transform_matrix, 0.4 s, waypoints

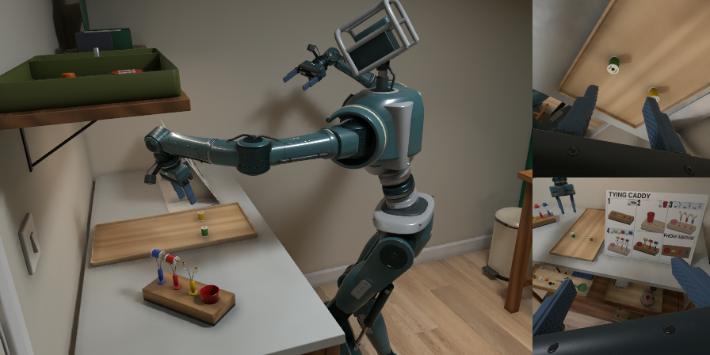R 447 -269 1235, 43 80 -42, 90 -41 16, 110. L 500 423 1000, -11 -31 -94, 94 -34 1, 52. Base. Camera -316 1412 1536, 45 -82 -36, -88 -46 -4
right matrix: 0.042 0.900 0.434 0.447 0.446 -0.406 0.798 -0.269 0.894 0.160 -0.418 1.235; gripper: 0.110
left matrix: 0.326 0.939 -0.109 0.500 0.884 -0.344 -0.315 0.423 -0.333 0.006 -0.943 1.000; gripper: 0.052
base: 0.000 0.000 0.000

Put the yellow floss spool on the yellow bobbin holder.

right matrix: 0.042 0.900 0.434 0.446 0.446 -0.405 0.798 -0.269 0.894 0.160 -0.418 1.235
left matrix: 0.010 1.000 0.009 0.549 0.766 -0.002 -0.642 0.343 -0.642 0.013 -0.766 0.933
